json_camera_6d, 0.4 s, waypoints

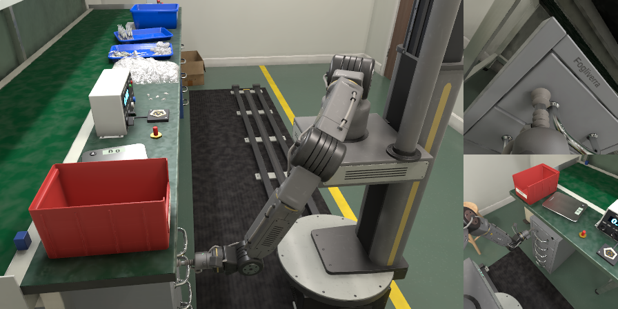R -151 288 960, -99 5 -10, -5 -100 0, 0. Base. Camera 801, 0 -85 -52
{"arm": {"position": [-0.151, 0.288, 0.960], "rotation": [0.098, -0.008, -0.995, -0.055, -0.998, 0.003], "gripper": 0.000}, "base": [0.000, 0.000, 0.000]}

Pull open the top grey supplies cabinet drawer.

{"arm": {"position": [-0.161, 0.288, 0.960], "rotation": [0.092, -0.011, -0.996, -0.060, -0.998, 0.005], "gripper": 0.000}, "base": [0.000, 0.001, 0.000]}
